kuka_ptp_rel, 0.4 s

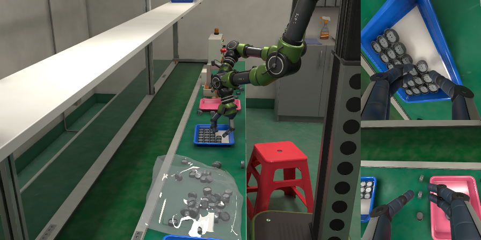R joints 38 -4 92 48 -99 36, 469 -354 152, 52 8 -85, 14 -99 0, 26, tips 0 -22 145, 12 21 147, -12 21 147. L joints -40 11 63 -1 -100 15, 407 -23 41, 27 0 -96, -85 47 -24, 32, tips 0 25 145, 12 -24 147, -12 -24 147. Torso joints 776. Base. Camera 305 1668 749, 16 -92 -36, -99 -16 -2

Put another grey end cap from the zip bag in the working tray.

R: PTP_REL {A1 -0.01, A2 0.04, A3 -0.06, A4 0.00, A5 0.01, A6 0.00}
R: GRIP(26.5)
L: PTP_REL {A1 6.91, A2 -8.70, A3 13.83, A4 -10.63, A5 -1.99, A6 -5.66}
L: GRIP(34.4)
